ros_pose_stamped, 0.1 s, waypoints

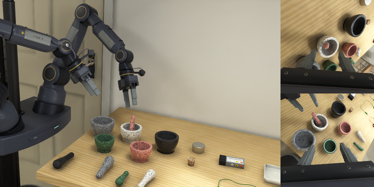R 425 19 236, 55 25 -80, 75 -57 34, 66. L 507 194 150, 39 -30 -87, 76 -44 48, 59. Camera 1241 -1147 747, -43 84 -34, 88 48 6
right_pose: {position: {x: 0.4255, y: 0.0186, z: 0.2356}, orientation: {x: 0.828, y: 0.461, z: 0.318, w: 0.027}}
right_gripper: {position: 0.0656}
left_pose: {position: {x: 0.5069, y: 0.1942, z: 0.1502}, orientation: {x: 0.843, y: 0.475, z: 0.099, w: 0.231}}
left_gripper: {position: 0.0592}

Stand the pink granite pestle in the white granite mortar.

right_pose: {position: {x: 0.4258, y: 0.0185, z: 0.2355}, orientation: {x: 0.830, y: 0.460, z: 0.315, w: 0.025}}
left_pose: {position: {x: 0.4921, y: 0.2067, z: 0.2033}, orientation: {x: 0.844, y: 0.475, z: 0.096, w: 0.230}}
left_gripper: {position: 0.0591}
